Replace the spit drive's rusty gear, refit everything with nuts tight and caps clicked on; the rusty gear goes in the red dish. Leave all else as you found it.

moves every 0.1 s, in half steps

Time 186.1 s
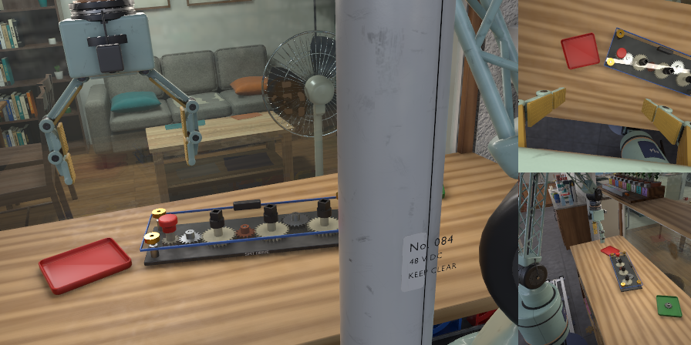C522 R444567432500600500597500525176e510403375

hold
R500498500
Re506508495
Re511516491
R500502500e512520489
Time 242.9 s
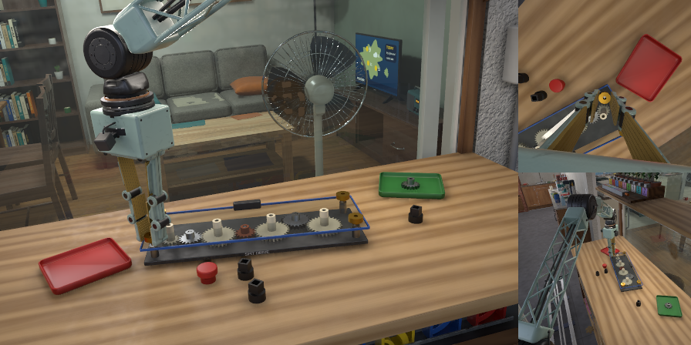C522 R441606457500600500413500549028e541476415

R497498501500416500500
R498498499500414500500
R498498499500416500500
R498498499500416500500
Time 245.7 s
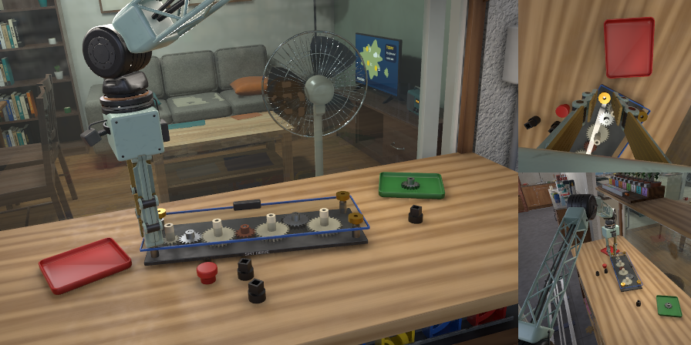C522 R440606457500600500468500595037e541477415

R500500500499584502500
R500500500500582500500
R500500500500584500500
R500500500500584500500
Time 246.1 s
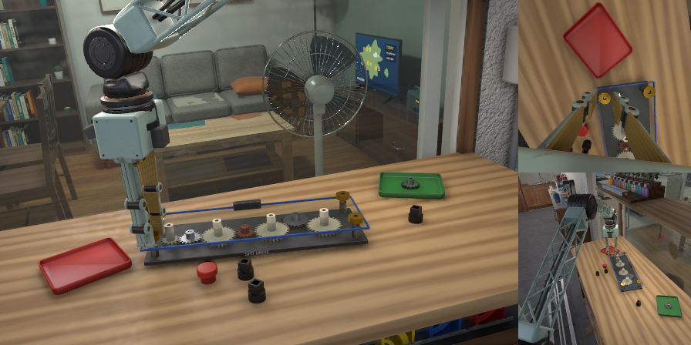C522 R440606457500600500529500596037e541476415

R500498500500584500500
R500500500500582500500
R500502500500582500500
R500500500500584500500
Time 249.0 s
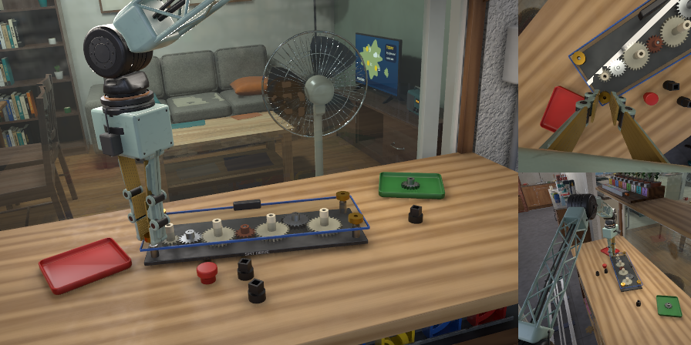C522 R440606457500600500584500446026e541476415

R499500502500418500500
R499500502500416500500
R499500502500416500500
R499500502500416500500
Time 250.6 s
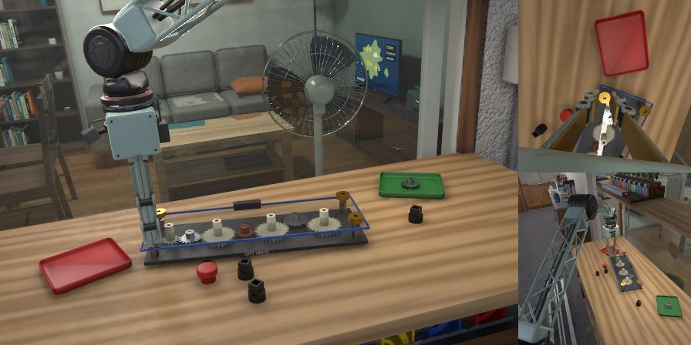C522 R441606457500600500466500594026e541477415

R498500499502418501500
R498500499500418500500
R498500499500416500500
R498500499500416500500
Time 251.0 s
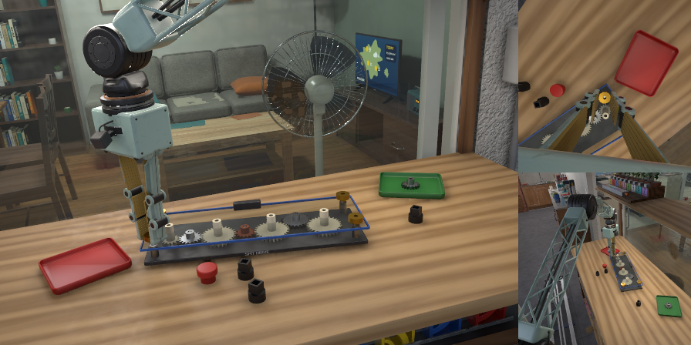C522 R441606457500600500418500558026e541477415

R498500499500416500500
R498500499499416502500
R498500499499416502500
R498500499500416500500
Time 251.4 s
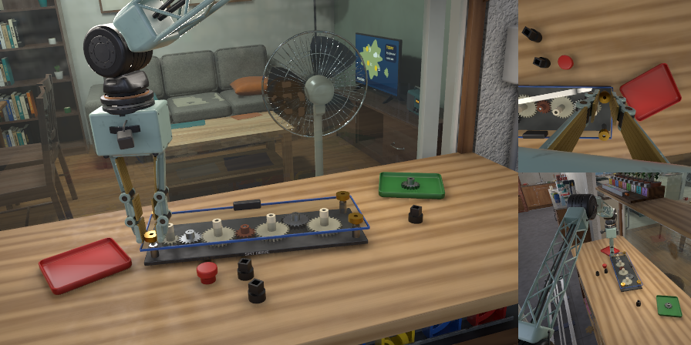C522 R440606457500600500400500499026e541476415

R498500499500416500500
R500500500500416500500
R500500500499416502500
R500500500500418500500
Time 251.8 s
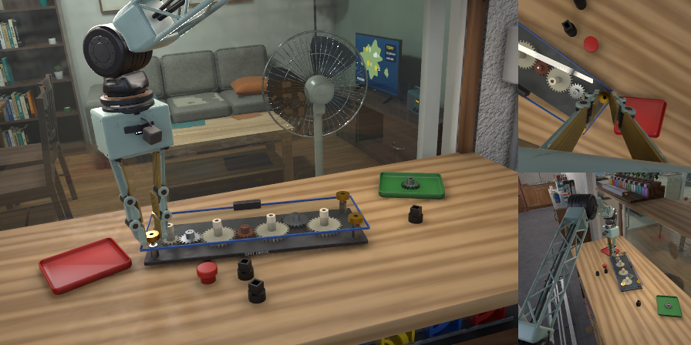C522 R440606457500600500419500441026e541476415

R500498500500438500500
R498494499500472500500
hold
R500496500
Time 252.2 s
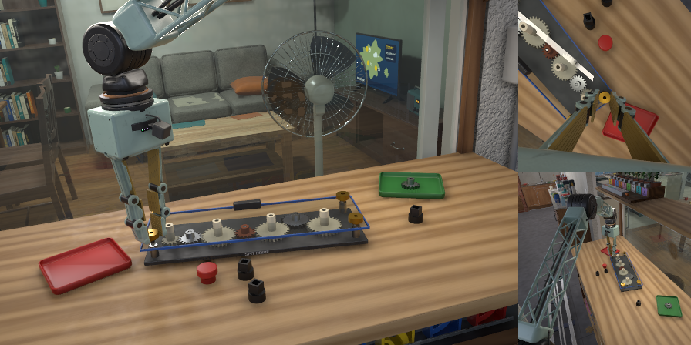C522 R440605457500600500433500426026e541476415

hold
hold
R500492500
R501486498500504500500
R506480487500530500500
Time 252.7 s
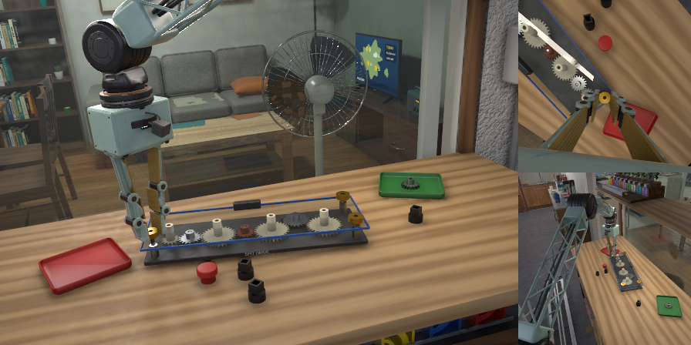C522 R440603457500600500432500427026e542475415

R511484474500560500500
R520488458500574500500
R524494448500576500500
R527500443499576497500
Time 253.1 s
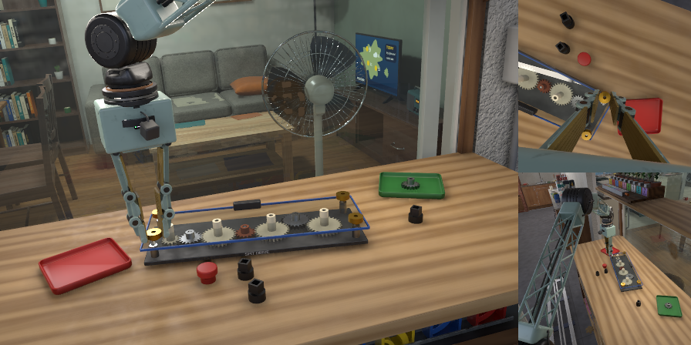C522 R444601449499600500405499468026e545467410

R526506445499578497500
R524522451498576499500
R521534459498576499500
R515542471498576499500
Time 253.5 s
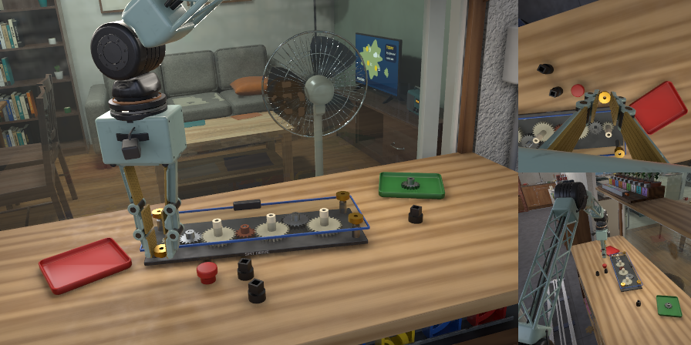C522 R449605439499600501403499524026e547462404

R509542484498576499500
R503536492498576499500
R499532497499572502500
R500526500499546502500
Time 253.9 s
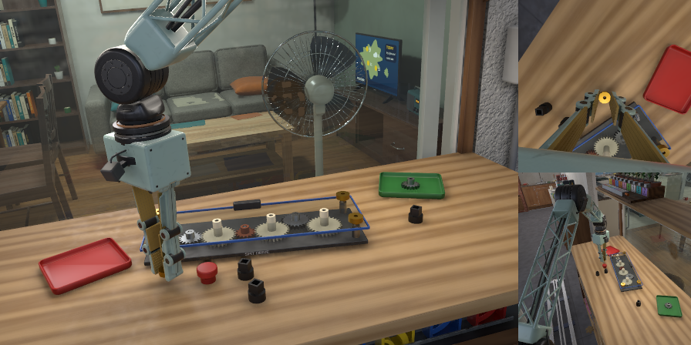C522 R450613436500600500430500572026e544465404

R500522500
R500516500500502500500
R500512500500500500517
hold
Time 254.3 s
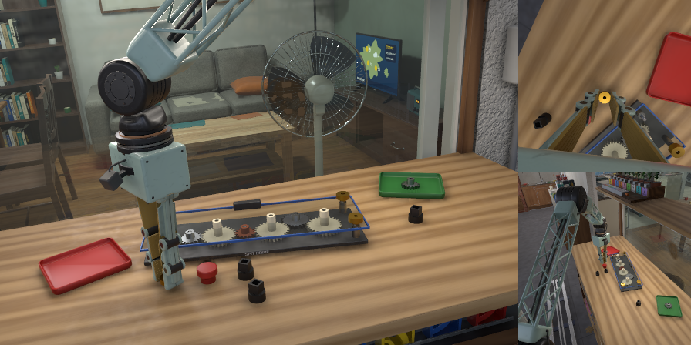C522 R450617436500600500436500577026e543467405

hold
hold
hold
hold
R500498500
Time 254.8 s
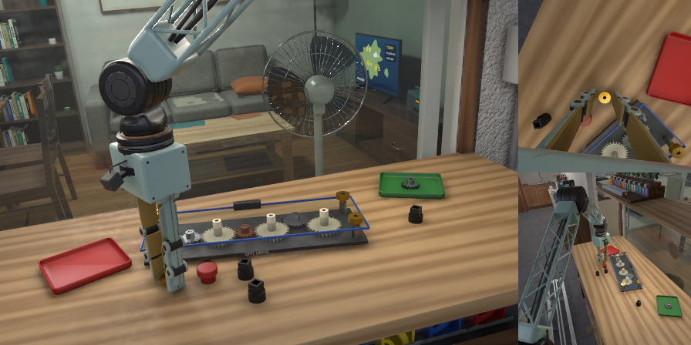C522 R450617436500600500436500577044e543467405

R500492500500504500500
R503476499500532500500
R506458502500560500500
R517444504500576500500
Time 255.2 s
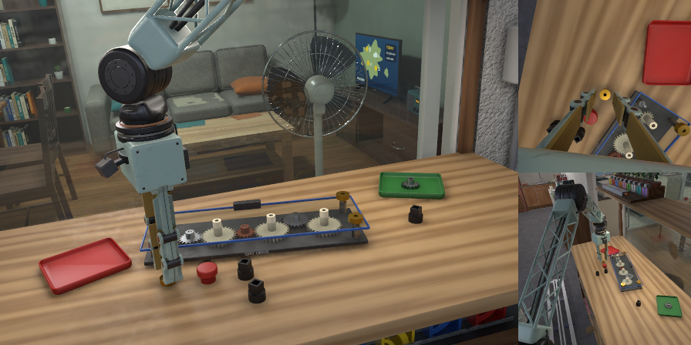C522 R451611437499600500460500592044e545464404

R530440509500578500500
R547448513498578499500
R558460518498578499500
R566478521499576497500
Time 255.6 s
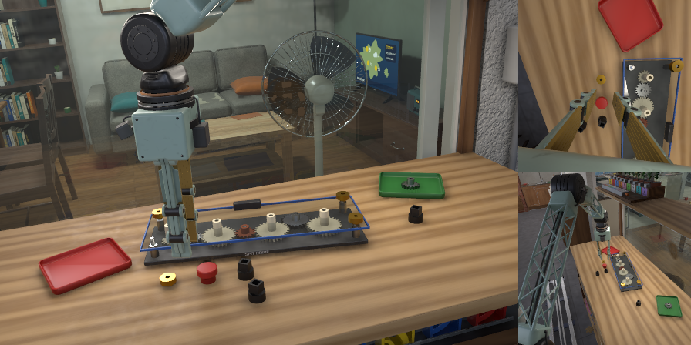C522 R461601440499600500517500598044e554453405

R571490520499576497500
R573496521499576497500
R573498521498576499500
R574500520499576497500
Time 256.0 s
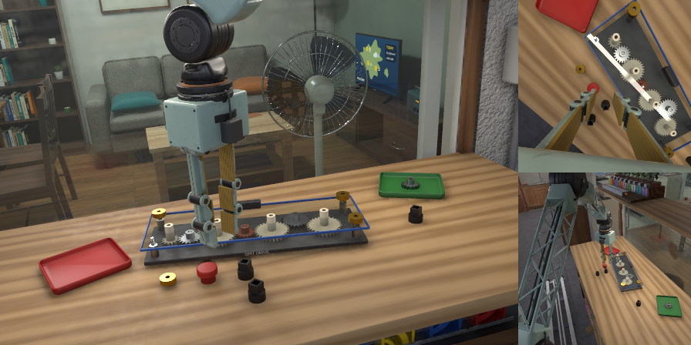C522 R477600444498600500567501574044e563445407

R573500521499578497500
R573500521499578497500
R573498521499576497500
R573500521499576497500
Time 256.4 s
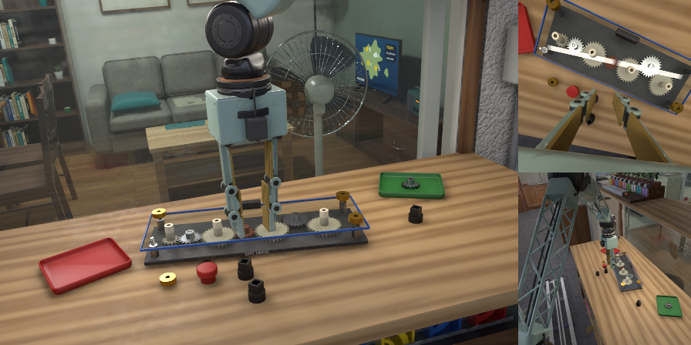C522 R492600449499600501597501525044e572438409

R571500520499576497500
R573500521498576496500
R573500521499576497500
R573500521499576497500
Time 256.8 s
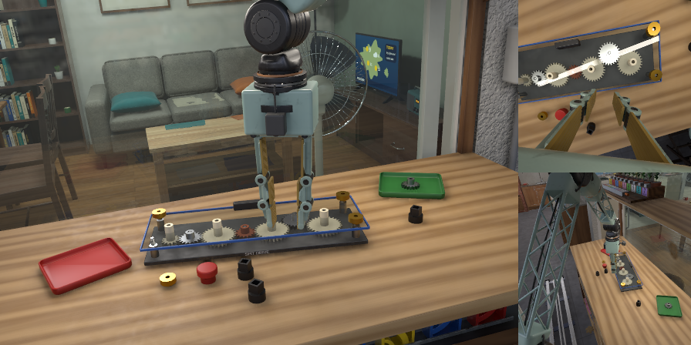C522 R508601453499600500595501469044e580432412

R572498518499578497500
R572500523499578497500
R573500521499576497500
R573500521499576497500
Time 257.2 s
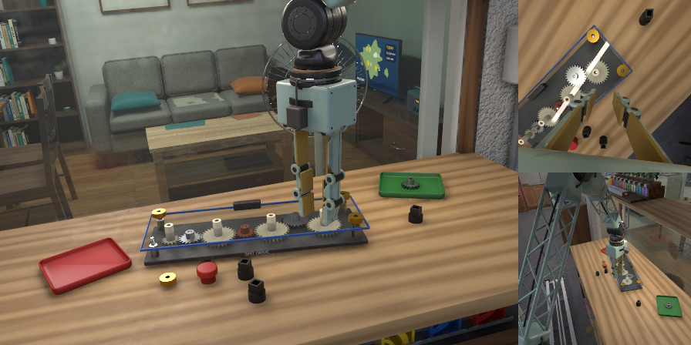C522 R523601458499600500563501422044e588428415

R571498520499576497500
R567498519499578497500
R559502517499578497500
R547500513499576497500
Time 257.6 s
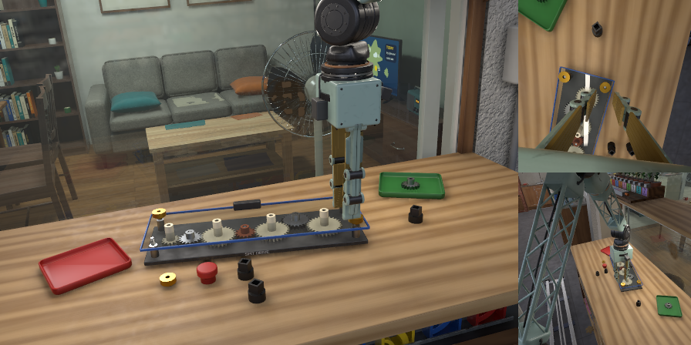C522 R537600462499600500511500401044e596424418

R535500509499570497500
R520504506499544497500
R508510503501516498500
R500508500
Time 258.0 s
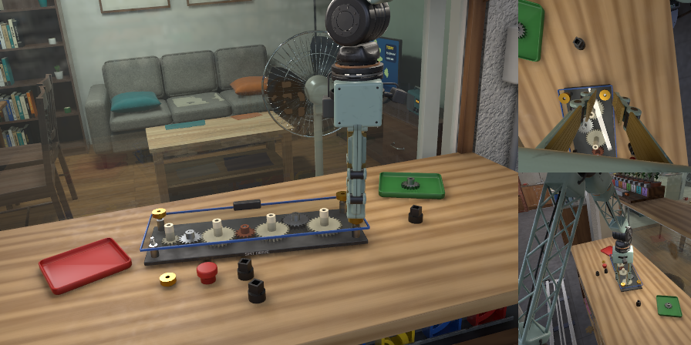C522 R540602463499600500484500401044e598423419

R498504499
R498502499501500498500
hold
hold
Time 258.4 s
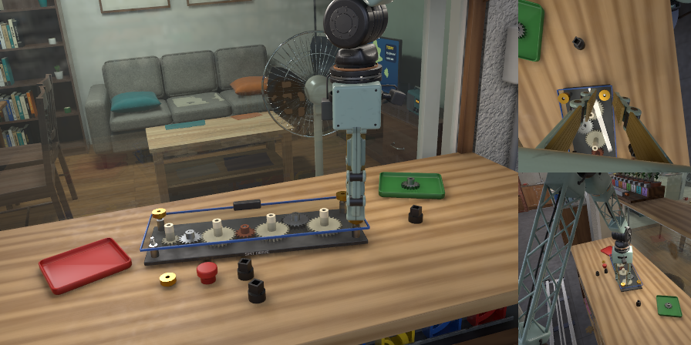C522 R540602463500600500484500401044e597424419

hold
hold
R500510500
R500518500
R500522500
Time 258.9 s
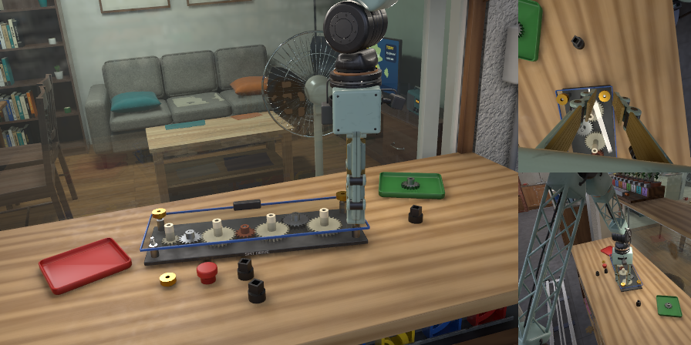C522 R540605463500600500484500401044e596425419

R500516500
R500510500
R500506500
R501504498
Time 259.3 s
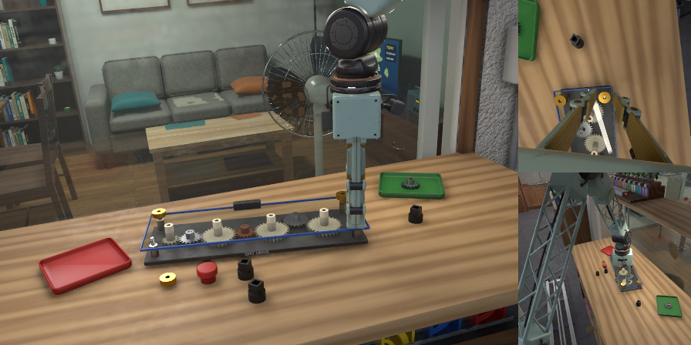C522 R540606463500600500484500401044e595426420

R500502500500500500460
R500500500500500500460
R500500500500500500460
R500500500500500500465
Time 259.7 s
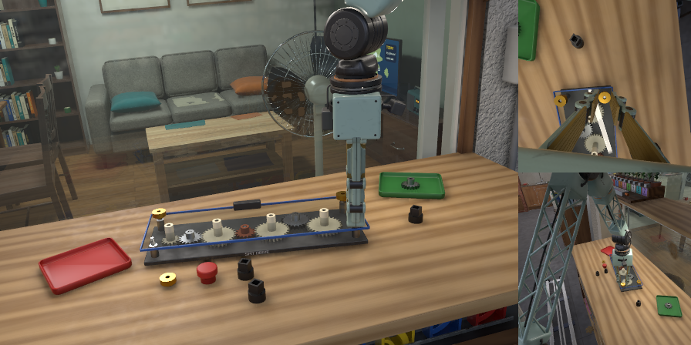C522 R540607463500600500484500401028e595426421

hold
hold
hold
hold
R500500500500466500500
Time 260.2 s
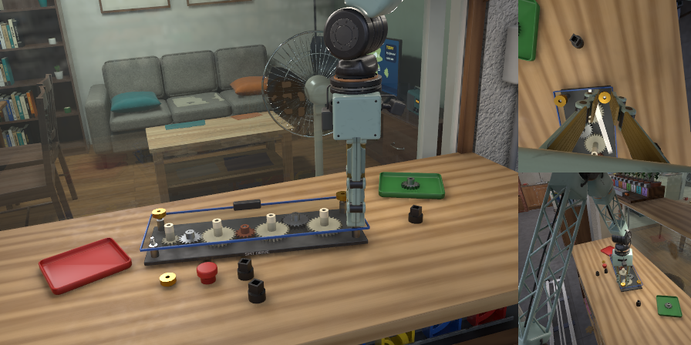C522 R540607463500600500486500401028e595426420

R500500500500430500500
R500500500500416500500
R500500500500416500500
R500500500500416500500
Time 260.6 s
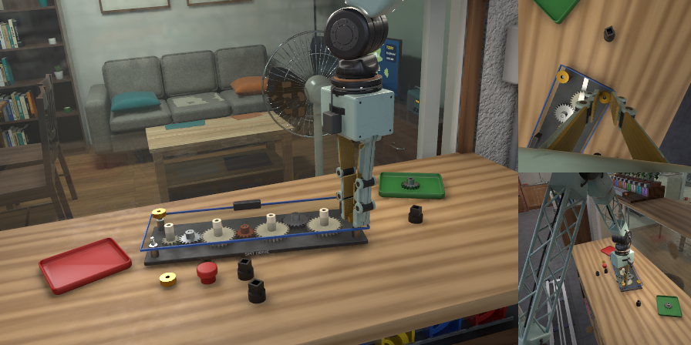C522 R540607463500600500545500411028e595426421

R500500500500416500500
R500500500500416500500
R500500500500416500500
R500500500501416498500
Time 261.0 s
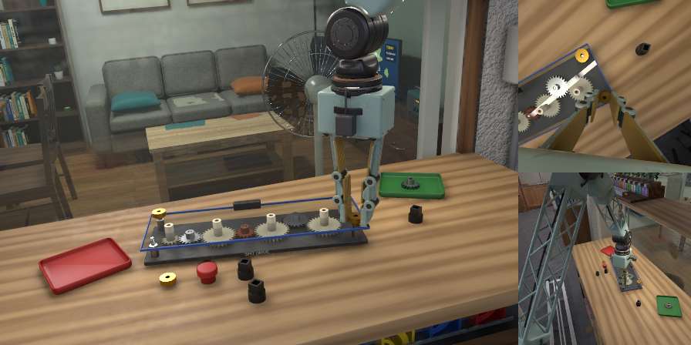C522 R540607463500600500589500454028e595426421

R500500500501416498500
R500500500500416500500
R500500500498416499500
R499500502500416500500
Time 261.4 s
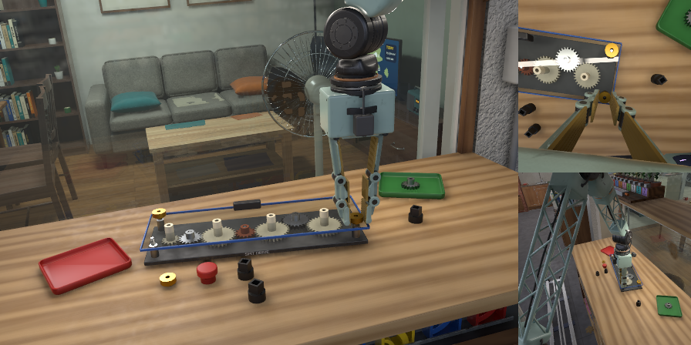C522 R540607463500600499599500514027e595426421

R500500500502416501500
R498500499502416501500
R497500501500416500500
R497500501501416498500
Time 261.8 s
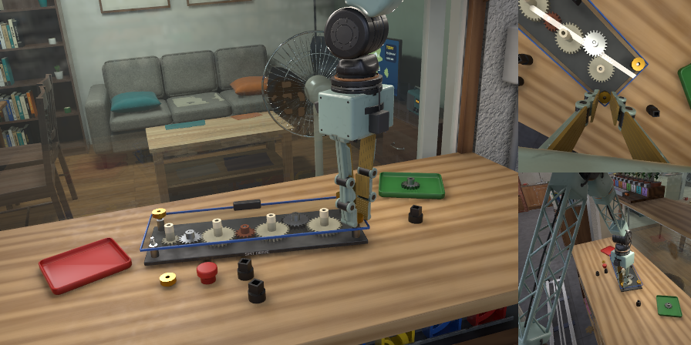C522 R540606463500600500573500569027e595426421

R497500501500416500500
R498500499500416500500
R498500499500418500500
R498500499500418500500
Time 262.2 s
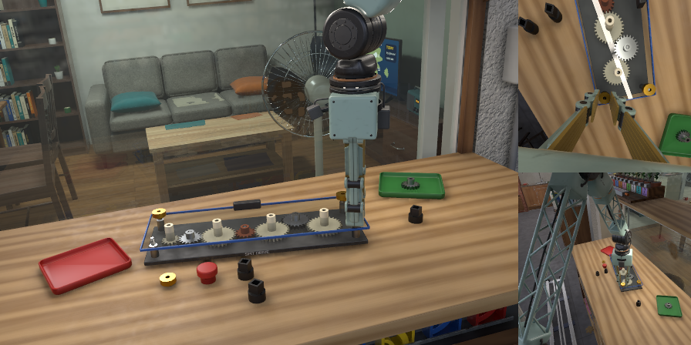C522 R540606463500600500520500598027e595426421

R500500500500416500500
R500500500500416500500
R500500500499416502500
R500500500500416500500
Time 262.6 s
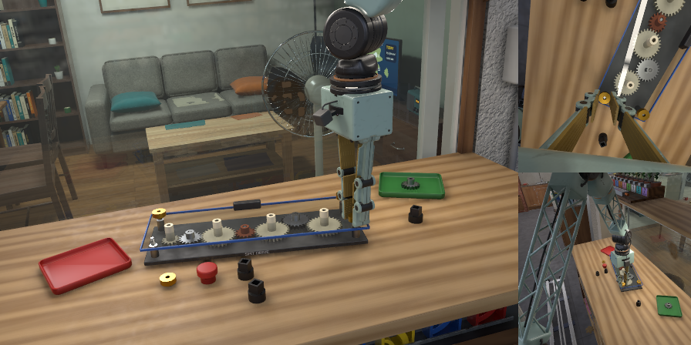C522 R540606463500600500458500591026e595426421

R500500500500416500500
R498500499500416500500
R500500500500416500500
R500500500500416500500
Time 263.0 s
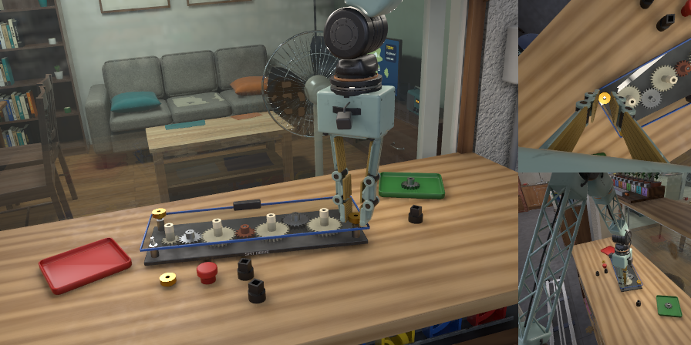C522 R540606463500600500413500550026e595426421

R500500500500416500500
R500500500500416500500
R500500500500416500500
R498500499500418500500
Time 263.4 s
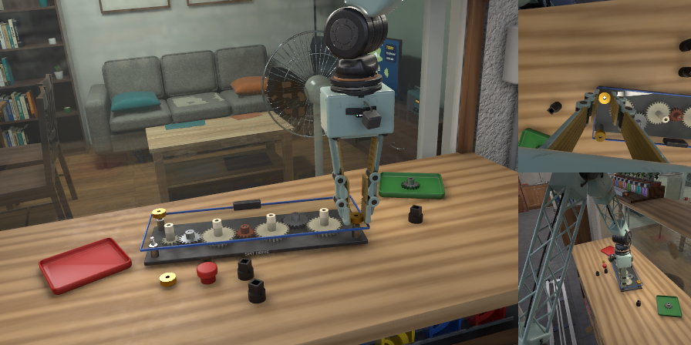C522 R540606463500600500400500490026e595426421

R498500499500416500500
R498500499500420500510
R500500500500448500500
R500500500500480500500
